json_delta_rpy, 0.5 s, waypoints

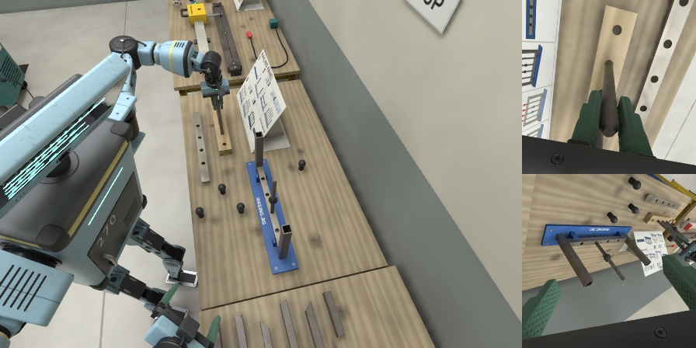R 409 -192 380, -3 76 -65, -85 33 42, 110. L 204 618 213, 1 -1 -100, -91 -41 0, 19. Base. Camera 578 -290 1088, -11 56 -82, 98 20 0

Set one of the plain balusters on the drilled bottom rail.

{"right": {"position": {"x": 0.0, "y": -0.1, "z": 0.3}}, "left": {"position": {"x": 0.6, "y": -0.9, "z": 16.6}, "grip": 0.01}, "base": {"forward": 0.1, "left": 0.2, "turn_left": 0.0}}
